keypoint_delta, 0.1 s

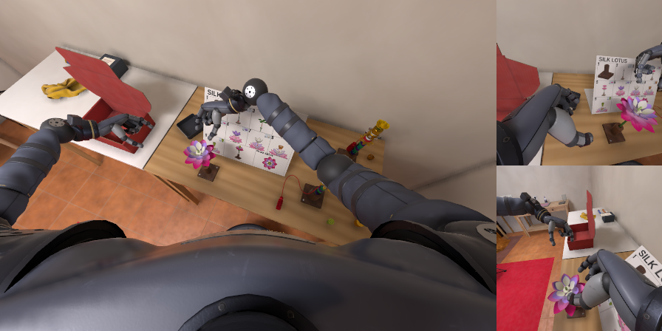R -151 525 362, -44 73 -52, -76 1 66, 30, tips 15 15 125, 15 78 126, 6 43 74, -10 41 66, -21 39 60. L -380 570 377, 69 71 -15, -22 0 -98, 46, tips 15 -5 124, 15 -88 125, 6 -44 74, -10 -40 66, -21 -39 59. Base. Head 0 66. Camera 806, 0 91 41, 100 0 0

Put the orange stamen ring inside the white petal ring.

R532490490487500508502501502t500503500i500497500m499500500r500499500l500499500 L501500500500499504498499495t500500500i500500500m500500500l500500500 B500500500 E501500
